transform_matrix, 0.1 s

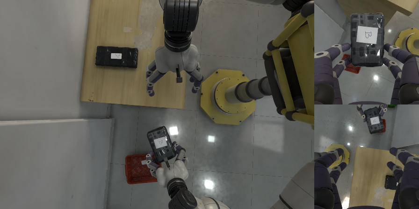R 666 -76 1021, 6 40 -91, 99 -14 0, 163, tips 29 -94 235, 29 94 235, -29 94 235, -29 -94 235. L 761 260 776, 8 -41 -91, -99 -16 -1, 117, tips 29 73 235, 29 -69 234, -29 -69 234, -29 73 234. Camera 769 44 1769, -2 -7 -100, -98 21 1
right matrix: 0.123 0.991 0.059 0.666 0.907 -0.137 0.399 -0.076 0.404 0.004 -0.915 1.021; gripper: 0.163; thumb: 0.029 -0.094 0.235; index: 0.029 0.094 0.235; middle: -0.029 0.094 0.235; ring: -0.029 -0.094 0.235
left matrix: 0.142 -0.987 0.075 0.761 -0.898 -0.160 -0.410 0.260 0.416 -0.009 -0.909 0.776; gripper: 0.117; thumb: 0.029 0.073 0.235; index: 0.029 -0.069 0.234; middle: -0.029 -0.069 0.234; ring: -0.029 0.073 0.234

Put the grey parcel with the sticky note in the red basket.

right matrix: 0.123 0.991 0.059 0.666 0.906 -0.136 0.401 -0.076 0.405 0.004 -0.914 1.027; thumb: 0.029 -0.095 0.235; index: 0.029 0.095 0.235; ring: -0.029 -0.095 0.235
left matrix: 0.260 -0.955 0.140 0.786 -0.873 -0.295 -0.389 0.298 0.413 -0.021 -0.911 0.739; gripper: 0.102; thumb: 0.029 0.056 0.233; index: 0.029 -0.040 0.231; middle: -0.029 -0.040 0.231; ring: -0.029 0.042 0.231
